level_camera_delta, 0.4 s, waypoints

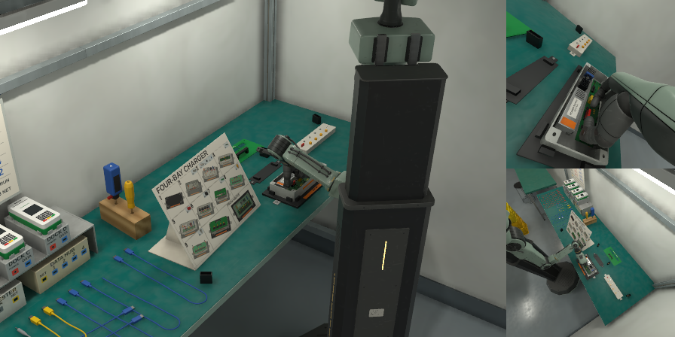R 162 1392 2127, 2 100 5, 63 -5 78, 14, tips 22 32 128, 24 77 130, 8 53 82, -13 50 72. Base. Camera 1428, 0 53 85, 100 0 0

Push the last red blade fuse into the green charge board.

R506470534500500500503t500499501i500504501m500500508r500499507 B500500500
